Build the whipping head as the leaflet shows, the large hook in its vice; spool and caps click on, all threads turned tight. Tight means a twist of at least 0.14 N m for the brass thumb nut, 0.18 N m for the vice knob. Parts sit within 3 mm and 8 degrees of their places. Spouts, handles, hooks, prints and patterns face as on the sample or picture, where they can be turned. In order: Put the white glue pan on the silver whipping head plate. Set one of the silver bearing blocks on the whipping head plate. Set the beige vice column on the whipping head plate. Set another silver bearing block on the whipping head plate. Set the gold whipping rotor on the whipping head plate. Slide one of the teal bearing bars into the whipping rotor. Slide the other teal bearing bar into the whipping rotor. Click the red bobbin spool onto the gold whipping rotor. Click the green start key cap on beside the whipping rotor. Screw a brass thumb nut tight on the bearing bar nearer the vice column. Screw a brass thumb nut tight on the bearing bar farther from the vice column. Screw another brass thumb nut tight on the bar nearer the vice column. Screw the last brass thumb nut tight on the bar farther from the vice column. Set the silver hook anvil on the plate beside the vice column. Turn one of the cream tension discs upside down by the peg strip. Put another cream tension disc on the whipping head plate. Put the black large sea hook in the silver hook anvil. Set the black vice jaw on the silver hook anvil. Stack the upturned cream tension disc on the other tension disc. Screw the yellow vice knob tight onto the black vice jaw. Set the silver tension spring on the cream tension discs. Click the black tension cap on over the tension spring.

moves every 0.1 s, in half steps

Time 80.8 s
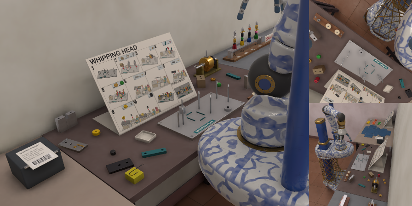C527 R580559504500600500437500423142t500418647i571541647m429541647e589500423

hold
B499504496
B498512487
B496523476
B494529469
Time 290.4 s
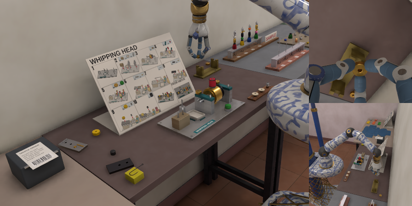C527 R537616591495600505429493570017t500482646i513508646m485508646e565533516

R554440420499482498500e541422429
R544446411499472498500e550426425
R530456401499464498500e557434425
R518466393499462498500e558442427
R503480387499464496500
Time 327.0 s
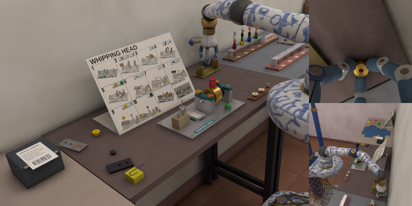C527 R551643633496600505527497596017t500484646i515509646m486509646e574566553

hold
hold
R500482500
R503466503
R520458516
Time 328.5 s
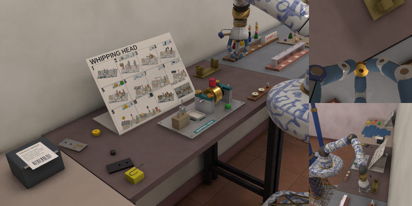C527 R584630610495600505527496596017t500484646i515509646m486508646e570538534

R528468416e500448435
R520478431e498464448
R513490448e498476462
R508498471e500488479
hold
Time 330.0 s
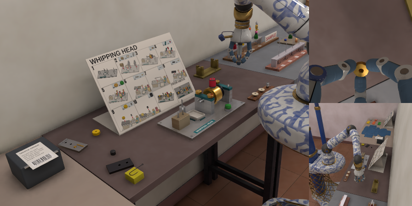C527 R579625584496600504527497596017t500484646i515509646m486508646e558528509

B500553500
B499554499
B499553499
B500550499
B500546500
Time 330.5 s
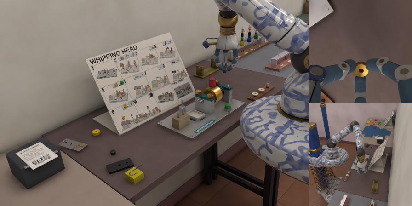C527 R558625563496600504528497596017t500484646i515509646m486508646e539528490

B500540500
B500533499
B500525499
B500516500
hold
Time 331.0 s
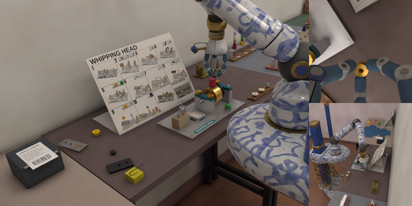C527 R547625552496600504528497596017t500484646i515509646m486508646e528528479

hold
hold
hold
R501498498
R501490496
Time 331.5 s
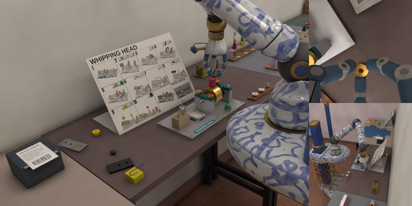C527 R547625552496600504528497596017t500484646i515509646m486508646e528528479

R502480492
R506474479
R512474464
R517478445
R519482431e512466443
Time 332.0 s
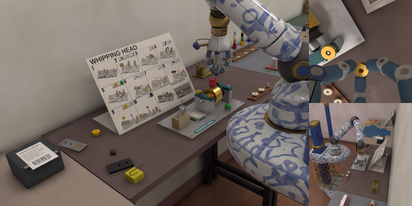C527 R549620545496600505528497596017t500484646i515509646m486508646e530522472

R521486425e513468437
R521490425e517470440
R520496435e516476449
R517500445498498499500e514482458
R511504461
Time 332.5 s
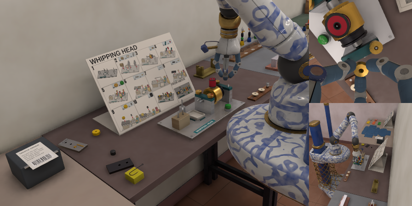C527 R554617527495600505527497596017t500484646i515509646m486508646e535515457

R508506473
hold
R501502496
hold
hold
R502500501
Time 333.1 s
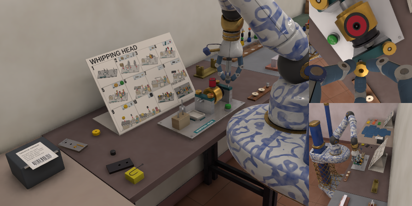C527 R555618523496600504527497596017t500484646i515509646m486508646e535514455

R502504501
R502506501
R499508502
R499508502
R501508502502500499500
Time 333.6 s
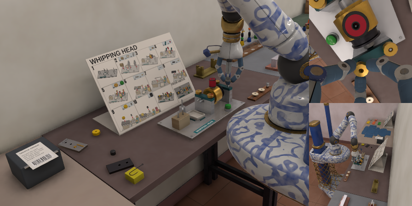C527 R555620524496600504527497596017t500484646i515509646m486508646e535514456

R502508501
R500510500
R500510500
R500508500
R500508500
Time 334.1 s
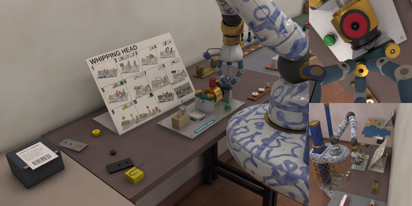C527 R556623524496600505527496596017t500484646i515509646m486508646e534515457

hold
hold
hold
R500500500500498500500t500507497i493496497m506495497
R500500500500494500500t500502499i498499499m502498499
R500500500500490500500t500499500i501500500m499500500
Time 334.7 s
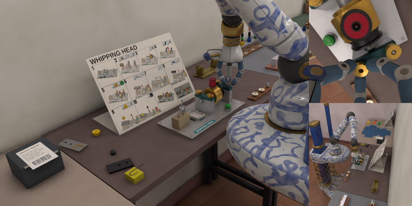C527 R556623524496600505525496597018t500484646i515509646m485508646e535515458

R499500502t500499500i501500500m499501500
R496500507495532496500t500498500i502501500m499501500
R493498517488570492500t500498500i502501500m498501500e442552513
R495498532491558495500t500496500i503502500m497502500e452550530
R502500546496526499500t500498499i502501500e480530542
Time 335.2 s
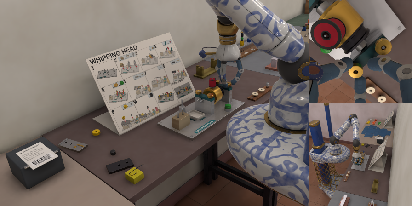C527 R555623527500600500552500585026t500477647i518511646m482510646e527522461

R507500548e496514545
R510500540t500504498
R519500516t500504498
R525500490t500501500
R531500465t500499500i501500500m499501500
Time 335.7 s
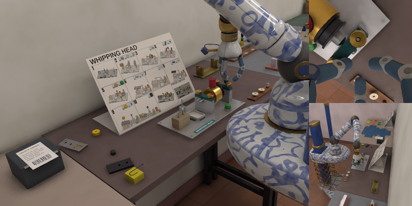C527 R558623533500600500554500584027t500479645i519511646m481511646e528523468

R526500451t500497501
R515500446t500493503
R498500456t500489505e499494465
R480500482t500490503
R473500509t500498500
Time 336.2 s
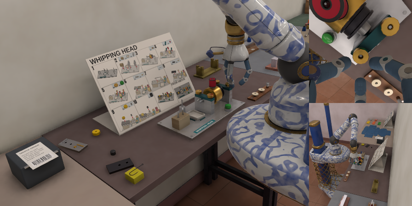C527 R560623524500600500554500584031t500475647i520511646m480512646e529520461

R470500533t500501499
R474500549t500503499
R488500551
R503500542t500508498
R519500516t500507498
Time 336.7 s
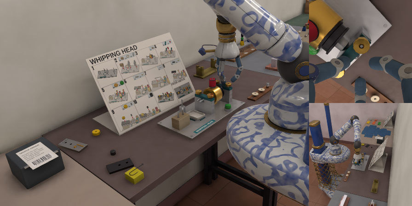C527 R556623534500600500554500584031t500476647i520511646m480512646e527524467

R527500491t500502500e506494502
R531500465t500499500e507488483
R526500451t500497501
R513500447t500493503
R498500456t500488505
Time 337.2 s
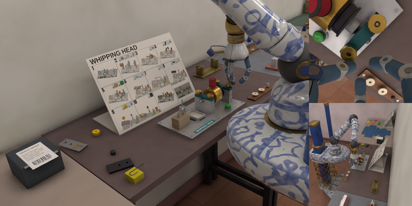C527 R562623526500600500554500584026t500482644i520511646m480512646e530520464

R482500483t500490503
R473500509t500498500
R470500533t500502499
R474500549
R487500553
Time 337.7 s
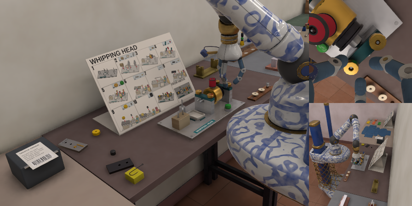C527 R556623529500600500554500584035t500470648i520511646m480512646e528522464

R503500542t500508498
R519500516t500507498e501504519
R528500489t500502500e504496501
R530500467t500499500
R526500451t500497501
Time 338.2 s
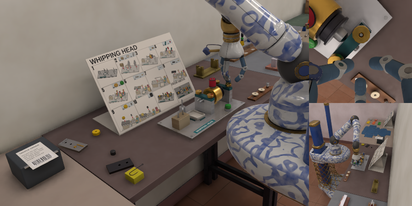C527 R560623532500600500554500584026t500483644i520511646m480512646e529522467

R513502446t500493502
R498500454t500489504
R482498483t500490503
R474498511t500498501
R469500535t500501500
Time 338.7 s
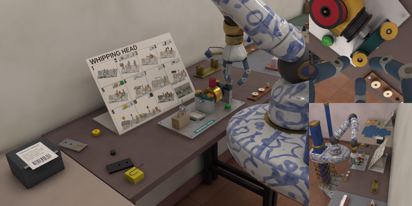C527 R560623524500600500554500584032t500474647i520511646m480512646e529520461

R472500548e483524531
R486500550t500505498
R503502542t500508498
R520502518t500507498
R527500491t500502500
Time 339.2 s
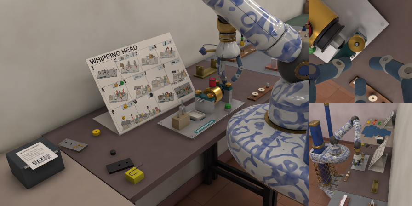C527 R557624534500600500554500584030t500477646i520511646m480512646e527524469

R529500464t500499500
R526500451
R515500446t500493503
R498500454t500488504e498494464
R480500482t500490503
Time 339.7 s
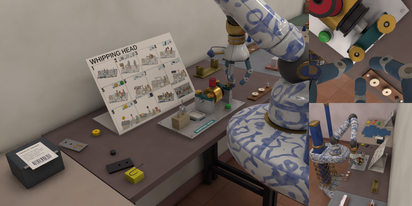C527 R562623524500600500554500584030t500477646i520511646m480512646e530520462

R472500511t500498500
R469500535t500502500
R474500547
R488500551t500505499
R503500542t500508498
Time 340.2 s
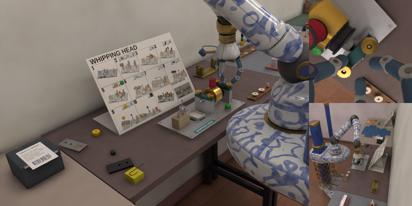C527 R555624531500600500554500584033t500472648i520511646m480512646e527523466

R518500517t500507498
R527500491t500502499
R530500467t500499500e509486484
R526500451e506484471
R513500446t500493503e504486464
